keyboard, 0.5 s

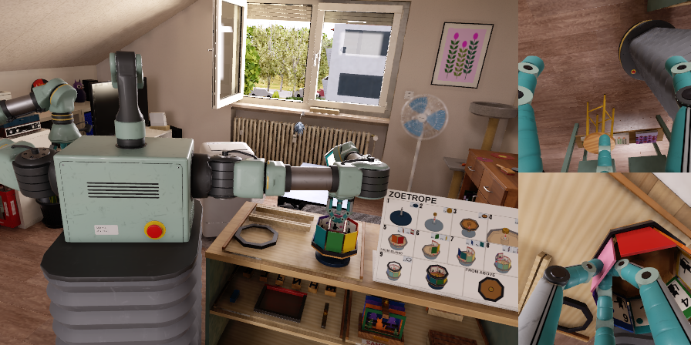R 311 578 1149, 2 100 3, -24 3 -97, 0, tips 0 -10 146, 6 4 145, -5 4 146. L -592 426 1112, 0 100 0, 100 0 10, 142, tips 0 82 147, 71 -41 147, -71 -41 147. Base. Camera 1588, 2 34 94, 100 -6 0

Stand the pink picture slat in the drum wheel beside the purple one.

R> a23 s1 i1 q20
